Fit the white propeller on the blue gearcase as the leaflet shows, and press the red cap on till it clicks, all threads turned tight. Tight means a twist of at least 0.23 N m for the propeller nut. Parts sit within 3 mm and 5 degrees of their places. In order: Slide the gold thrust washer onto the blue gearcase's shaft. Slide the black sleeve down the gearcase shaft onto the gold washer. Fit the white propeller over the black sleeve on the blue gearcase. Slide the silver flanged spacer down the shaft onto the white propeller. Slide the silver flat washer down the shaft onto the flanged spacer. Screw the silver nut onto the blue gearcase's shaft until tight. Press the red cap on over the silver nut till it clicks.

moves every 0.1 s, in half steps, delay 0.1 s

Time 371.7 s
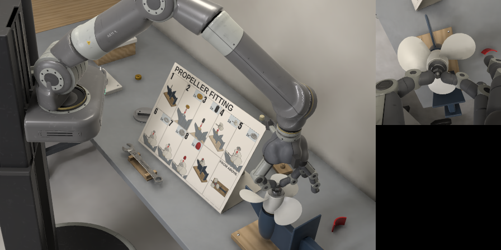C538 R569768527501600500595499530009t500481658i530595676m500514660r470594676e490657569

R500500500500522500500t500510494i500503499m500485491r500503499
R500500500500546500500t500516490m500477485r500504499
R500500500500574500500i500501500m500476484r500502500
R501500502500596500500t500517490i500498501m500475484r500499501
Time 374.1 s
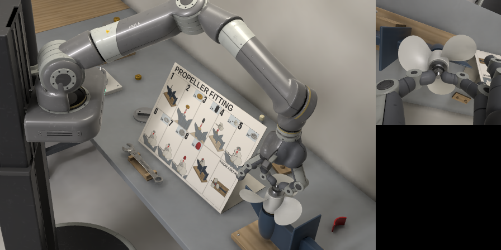C538 R569768527500600500430499571009t500483659i530595676m500515661r470595676e509685604

R502502499500560500500t500497500i500501500m500502500
Rt500496500m500504500
R499500498500502500500t500495500m500505500
Rt500497500i500514492r500514493
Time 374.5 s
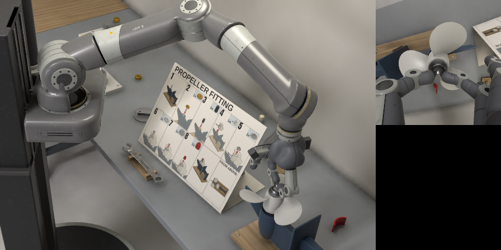C538 R570768527500600500470500595013t500481658i530596676m500517661r470595676e511691606

R499500498500496500500i500517490r500520489
R499500498500480500500i500518489m500500499r500520488
R498500501500458500500i500515489r500515489
R498500501500430500500i500512491r500511492
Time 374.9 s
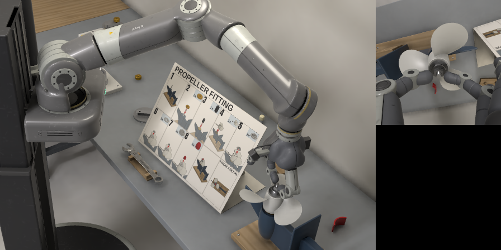C538 R570768527500600501464499593019t500478658i530612667m500520661r470613666e511690606

R500500500500408500500t500501500i500508493r500507494
R500498500500396500500i500504496
R500498500500394500500i500502498r500501499
R500498500500394500500r500504496e485464477
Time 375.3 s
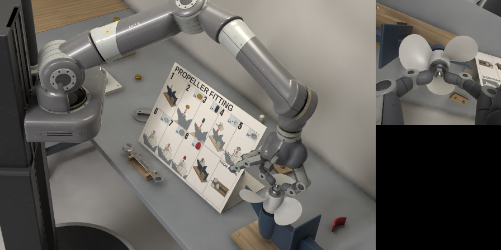C538 R569768527500600500414499552018t500478658i530623658m500519660r470622660e508681602

R500500500500396500500
R501500502500396500500r500504496
R500498500500396500500r500504496
R498498501500394500500
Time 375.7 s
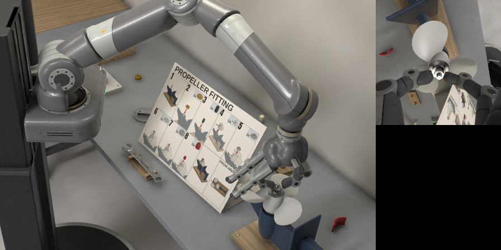C538 R569768527499600500404499473018t500478658i530625657m500519660r470622659e504673596

R498500501500394500500
R500500500502396499500
R500498500502396499500
R499498498500396500500
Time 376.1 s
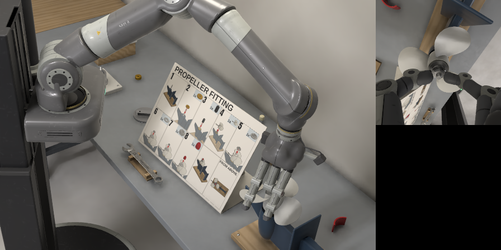C538 R569768527500600500455500411018t500478658i530625657m500519660r470622659e500666589

R498500501500396500500
R500500500500396500500e486484473
R500500500500396500500
R498500501502394501500
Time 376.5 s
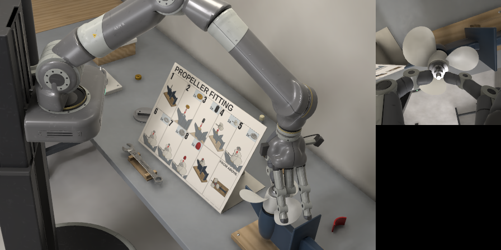C538 R569768527500600499534499406018t500478658i530625657m500519660r470622659e496661582

R498498501502394501500
R499498498500396500500
R500500500500396500500
R501500502500394500500
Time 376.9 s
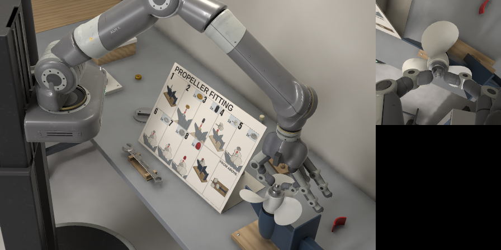C538 R569768527500600500592500461018t500478658i530625657m500519660r470622659e493659575

R500498500500394500500
R498500501502396499500
R500500500502400501500t500504499m500497500r500503497
R499500498500418500500t500505499m500495500
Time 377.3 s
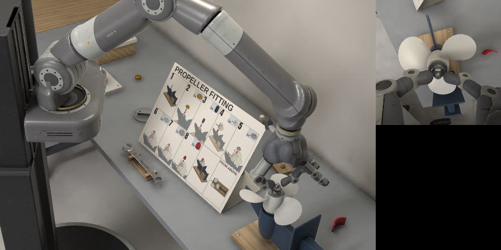C538 R569768527500600500591500540018t500478658i530625657m500519660r470622659e489657568

R500500500500444500500
R501498502500472500500t500504500m500495500r500503497
Rt500498500m500495500
R500500500500500500500t500503497i500498502m500492495r500502498
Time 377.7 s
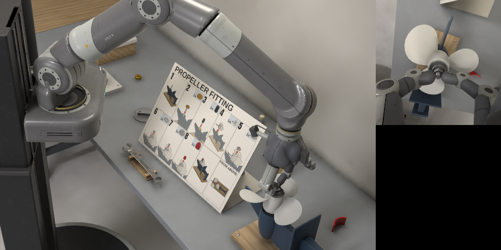C538 R569768527500600500564500577010t500482658i530625657m500515660r470621660e488657564

Rt500510493i500493506m500483489r500499501
R499500498500504500500t500516490i500493506m500476483r500495504
R500500500500520500500i500492506r500493505e506502513
R500500500500542500500t500517490i500492506m500474483r500492506
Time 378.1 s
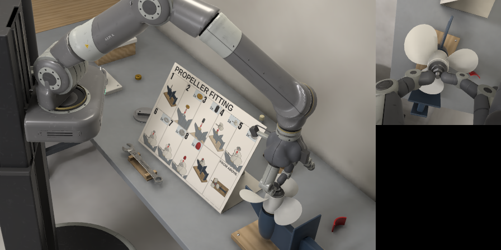C538 R569768527500600500565500576009t500482658i530620661m500514660r470618663e488657564

R500500500500568500500i500492506r500492505
R499500498500588500500i500492505r500492505
R499500498500598500500i500492505m500474482r500493504
R499502498500600500500i500492505r500493504
